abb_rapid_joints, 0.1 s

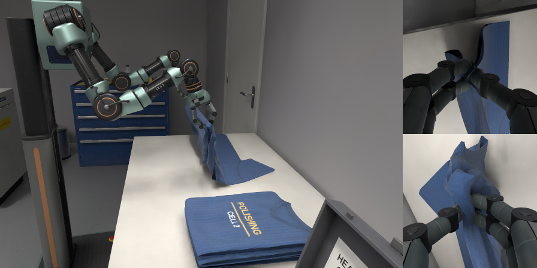R joints 19 16 101 14 -101 -163, 568 -325 241, 33 -4 -94, -91 25 -33, 0, tips 0 -10 146, 12 7 146, -12 7 146. L joints 28 4 93 6 -101 162, 615 250 257, 33 -3 -94, 89 -31 33, 0, tips 0 8 146, 12 -6 146, -12 -5 147. Torso joints 861. Base. Camera 252 -1380 559, 25 92 -31, 97 -26 2
T_ROB_R: MoveAbsJ [19.3,15.8,101.4,13.8,-100.8,-162.9], vmax, fine, tool0;
T_ROB_R: g_MoveTo 0.3;
T_ROB_R: Set_thumb [0.0,-10.3,145.9];
T_ROB_R: Set_index [11.5,7.3,145.9];
T_ROB_R: Set_middle [-11.5,7.0,146.5];
T_ROB_L: MoveAbsJ [28.4,3.5,92.6,5.5,-101.4,162.3], vmax, fine, tool0;
T_ROB_L: g_MoveTo 0.0;
T_ROB_L: Set_thumb [0.0,8.0,145.6];
T_ROB_L: Set_index [11.5,-6.3,146.4];
T_ROB_L: Set_middle [-11.5,-5.2,146.7];
Set_torso [860.6];
Set_base [0.0,0.0,0.0];

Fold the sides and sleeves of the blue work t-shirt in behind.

T_ROB_R: MoveAbsJ [14.5,16.9,105.4,14.6,-98.1,-161.4], vmax, fine, tool0;
T_ROB_R: g_MoveTo 0.0;
T_ROB_R: Set_thumb [0.0,19.1,128.3];
T_ROB_R: Set_index [11.5,-14.3,134.8];
T_ROB_R: Set_middle [-11.5,-14.6,135.2];
T_ROB_L: MoveAbsJ [23.4,4.3,97.3,6.4,-99.4,162.6], vmax, fine, tool0;
T_ROB_L: Set_thumb [0.0,-20.3,127.8];
T_ROB_L: Set_index [11.5,15.4,134.6];
T_ROB_L: Set_middle [-11.5,16.8,134.5];
Set_base [0.0,-0.1,0.0];
